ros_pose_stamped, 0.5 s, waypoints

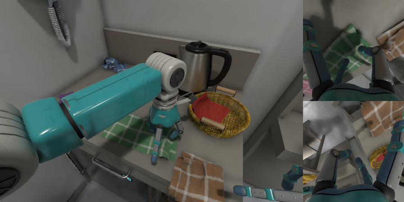R 288 -207 238, 34 4 -94, 94 9 34, 18, tips 0 -15 123, 96 0 109, 0 16 123, -96 0 109. L 427 38 164, -1 -5 -100, -14 -99 5, 36, tips 0 24 123, 96 0 108, 0 -25 123, -93 0 111. Base. Head 13 41. Camera 158 18 532, 73 16 -66, 22 -98 0
right_pose: {position: {x: 0.2882, y: -0.2068, z: 0.2375}, orientation: {x: 0.661, y: 0.730, z: 0.131, w: 0.114}}
right_gripper: {position: 0.0178}
right_thumb: {thumb_x: 0.0000, thumb_y: -0.0154, thumb_z: 0.1230}
right_index: {index_x: 0.0957, index_y: 0.0000, index_z: 0.1086}
right_middle: {middle_x: 0.0000, middle_y: 0.0157, middle_z: 0.1229}
right_ring: {ring_x: -0.0959, ring_y: 0.0000, ring_z: 0.1089}
left_pose: {position: {x: 0.4272, y: 0.0378, z: 0.1637}, orientation: {x: 0.997, y: -0.071, z: -0.001, w: 0.027}}
left_gripper: {position: 0.0356}
left_thumb: {thumb_x: 0.0000, thumb_y: 0.0245, thumb_z: 0.1233}
left_index: {index_x: 0.0960, index_y: 0.0000, index_z: 0.1084}
left_middle: {middle_x: 0.0000, middle_y: -0.0245, middle_z: 0.1229}
left_ring: {ring_x: -0.0934, ring_y: 0.0000, ring_z: 0.1111}
base: {forward: 0.0000, left: 0.0000, turn_left: 0.000}
head: {pan: 0.218, tilt: 0.721}

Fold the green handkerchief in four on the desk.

right_pose: {position: {x: 0.2880, y: -0.2067, z: 0.2376}, orientation: {x: 0.661, y: 0.730, z: 0.131, w: 0.114}}
right_gripper: {position: 0.0181}
right_index: {index_x: 0.0959, index_y: 0.0000, index_z: 0.1084}
right_middle: {middle_x: 0.0000, middle_y: 0.0156, middle_z: 0.1230}
right_ring: {ring_x: -0.0962, ring_y: 0.0000, ring_z: 0.1086}
left_pose: {position: {x: 0.4230, y: 0.0372, z: 0.1433}, orientation: {x: 0.997, y: -0.076, z: 0.003, w: 0.026}}
left_gripper: {position: 0.0358}
left_index: {index_x: 0.0961, index_y: 0.0000, index_z: 0.1084}
left_middle: {middle_x: 0.0000, middle_y: -0.0246, middle_z: 0.1233}
left_ring: {ring_x: -0.0966, ring_y: 0.0000, ring_z: 0.1081}
head: {pan: 0.221, tilt: 0.722}
